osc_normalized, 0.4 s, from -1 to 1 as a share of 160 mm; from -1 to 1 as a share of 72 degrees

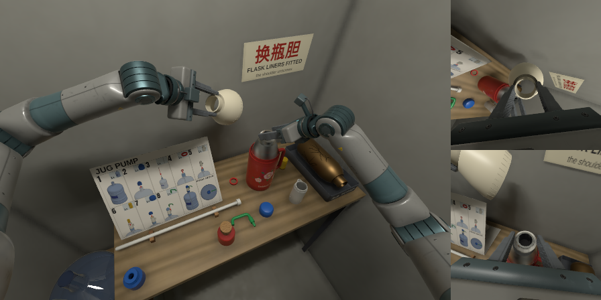R 700 -88 302, 56 51 -65, 67 -74 0, 59. L 669 113 433, 69 -44 -57, 62 -4 78, 56. Base. Camera 137 10 765, 70 8 -71, 12 -99 0

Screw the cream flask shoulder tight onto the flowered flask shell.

[-0.003, -0.002, -0.050, 0.000, 0.001, -0.007, 0.17, 0.000, 0.000, 0.000, 0.000, 0.000, 0.000, 0.27, 0.000, 0.000, 0.000]
